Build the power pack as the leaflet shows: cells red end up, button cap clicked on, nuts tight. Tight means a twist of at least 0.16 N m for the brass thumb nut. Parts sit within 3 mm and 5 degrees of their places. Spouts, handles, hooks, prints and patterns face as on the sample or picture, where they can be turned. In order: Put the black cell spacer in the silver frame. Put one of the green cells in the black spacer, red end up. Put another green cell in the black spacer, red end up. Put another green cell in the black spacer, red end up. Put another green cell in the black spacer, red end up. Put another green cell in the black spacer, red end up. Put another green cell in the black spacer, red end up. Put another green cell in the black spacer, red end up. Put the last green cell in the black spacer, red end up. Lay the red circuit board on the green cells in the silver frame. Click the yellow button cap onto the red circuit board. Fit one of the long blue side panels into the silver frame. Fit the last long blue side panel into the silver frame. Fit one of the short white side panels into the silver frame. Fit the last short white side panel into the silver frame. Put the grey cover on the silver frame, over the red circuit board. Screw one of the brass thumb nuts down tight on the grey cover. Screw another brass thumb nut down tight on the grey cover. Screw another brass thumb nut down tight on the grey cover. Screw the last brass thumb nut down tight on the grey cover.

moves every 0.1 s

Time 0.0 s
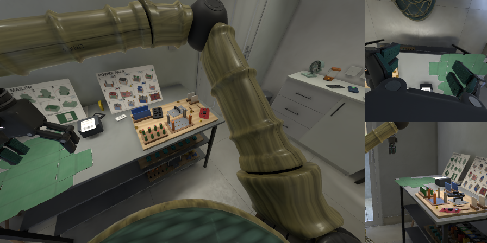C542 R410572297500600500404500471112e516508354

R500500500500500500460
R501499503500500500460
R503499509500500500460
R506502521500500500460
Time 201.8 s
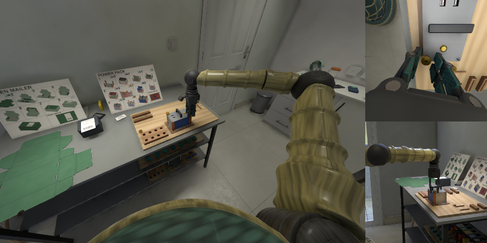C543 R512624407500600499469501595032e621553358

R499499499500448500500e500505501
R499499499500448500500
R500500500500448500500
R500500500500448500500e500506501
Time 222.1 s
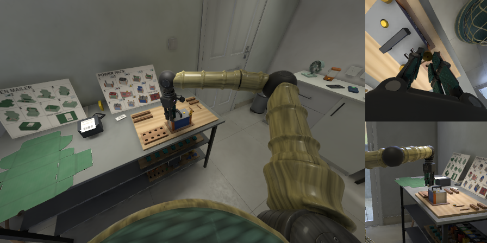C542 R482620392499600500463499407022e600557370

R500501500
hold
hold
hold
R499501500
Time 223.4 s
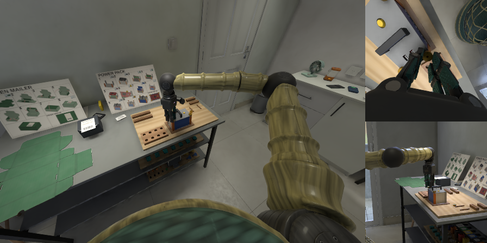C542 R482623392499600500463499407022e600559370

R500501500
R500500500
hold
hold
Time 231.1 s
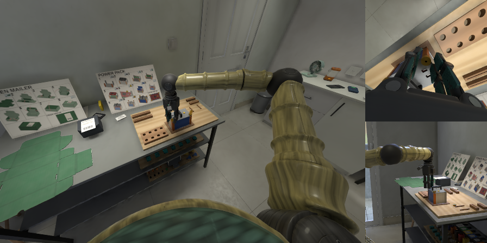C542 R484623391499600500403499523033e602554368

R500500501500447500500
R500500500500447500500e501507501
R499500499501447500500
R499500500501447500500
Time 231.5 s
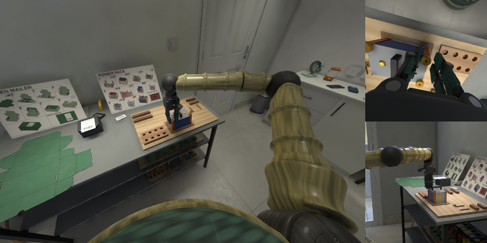C542 R484624391499600500415499447033e603557368

R500499500500448499500e500505501
R500499499500449499500
R499500499500463500500
R499500500500483500500
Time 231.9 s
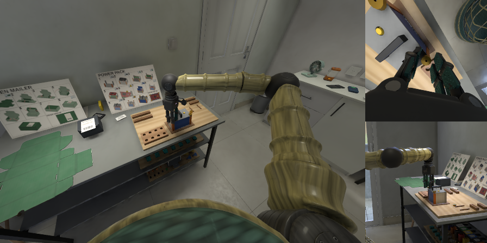C542 R484624391499600500462499408033e602559369

hold
R500500499500500500467
hold
hold
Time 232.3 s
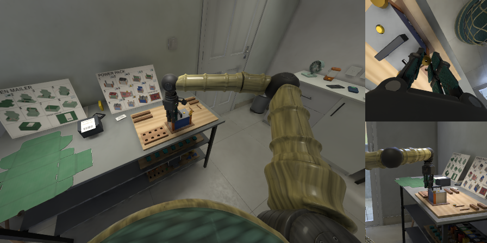C542 R484624391499600500463499407020e603559369

hold
hold
R500500500500513500500
R500500500500533500500e499499500
R499500500500547500500
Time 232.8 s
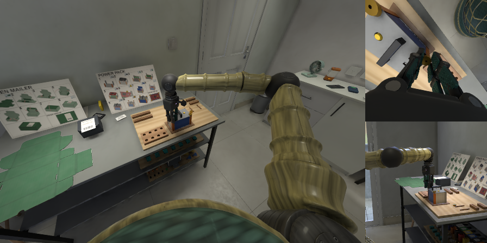C542 R484624391499600500443499418019e603558369

R500500500500551500500
R500500500500552500500e501495499
R500500500500553500500
R500500500500553500500e499498500
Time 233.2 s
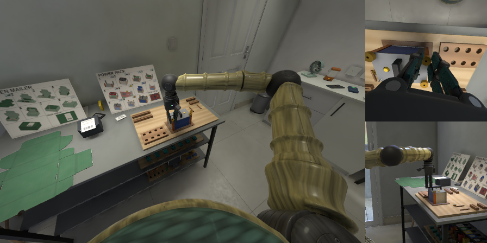C542 R484624391499600500402499481019e602556368

R500500500500553501500
R500500500500553501500
R500500500500553501500
R500500500500553501500e500495499
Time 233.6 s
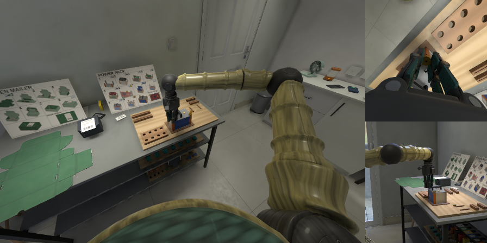C542 R484624391499600500418499557019e602553368

R500500500500553501500
R500500500500553501500
R500500500500553500500e500495499
R500500500500553500500
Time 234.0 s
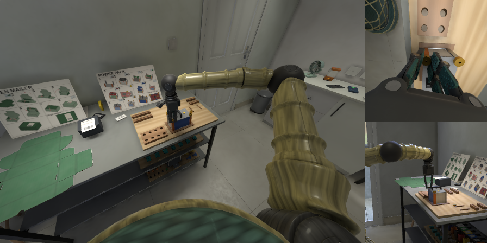C542 R484624391499600500483500598019e602551368

R500500500500552501500
R500500500500553501500e499494499
R500500500500553500500
R500500500499553500500
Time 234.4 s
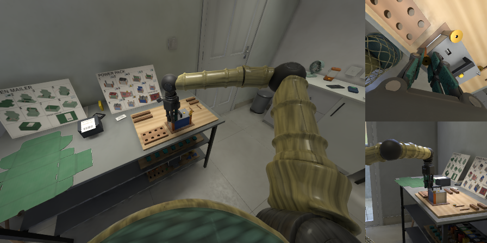C542 R484624391499600500557500582019e601548367

R500500500499553501500e498495499
R499500500500553501500
R500500500500553501500
R500500500500553500500e499494499
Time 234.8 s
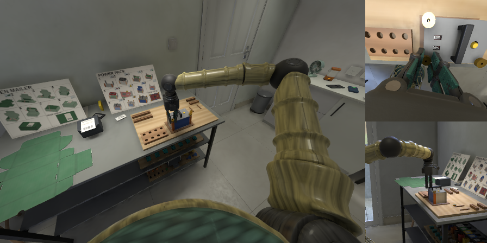C542 R484624391499600500599501517019e600545367

R500500500500552500500
R500500500500553501500
R499500500500553501500
R499499500500553500500e498494499
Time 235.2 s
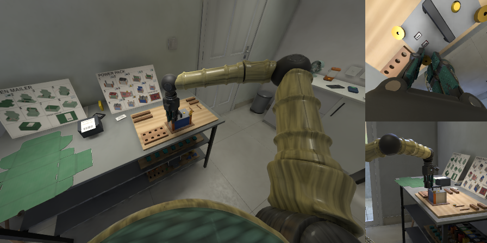C542 R484624391499600500582501442019e599541366

R500499500500553500500
R500499500500553501500
R500499500500548501500
R500499500500529500500
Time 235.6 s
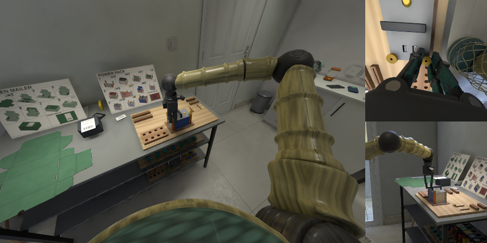C542 R484624391499600500519500402019e599538365

R499499500500510500500
hold
hold
R500499500500500500513
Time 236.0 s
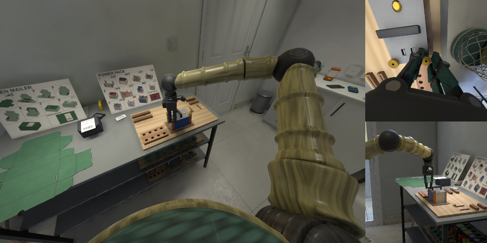C542 R484624391499600500510500401019e598537365

hold
hold
hold
R499500500500494500500
